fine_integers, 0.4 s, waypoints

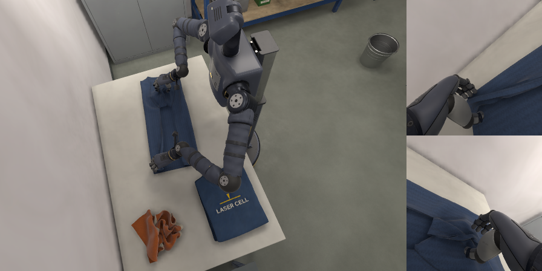R 389 -239 855, 20 -7 -98, 92 -33 21, 45, tips 15 17 125, 21 77 126, 4 77 125, -13 77 122, -28 79 109. L 509 230 836, 21 -1 -98, -98 6 -21, 45, tips 15 -17 124, 21 -77 125, 4 -77 125, -13 -77 121, -28 -79 109. Base. Camera 362 736 2113, -9 -42 -90, -96 28 -4
38929,-23853,85473,24236,17040,1807,4530,1509,1677,12459,2069,7704,12554,422,7709,12540,-1262,7715,12152,-2790,7871,10942,50915,22964,83638,-20503,21729,-2340,4463,1476,-1720,12408,2093,-7679,12504,401,-7686,12531,-1266,-7745,12139,-2765,-7894,10913,0,0,0

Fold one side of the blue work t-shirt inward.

38926,-23859,85460,24227,17034,1808,4565,1523,1643,12460,2065,7718,12552,426,7719,12536,-1257,7786,12152,-2785,7892,10940,51020,22937,83725,-20504,21728,-2349,4499,1490,-1689,12409,2089,-7690,12502,404,-7695,12527,-1263,-7764,12141,-2761,-7914,10912,83,0,-5
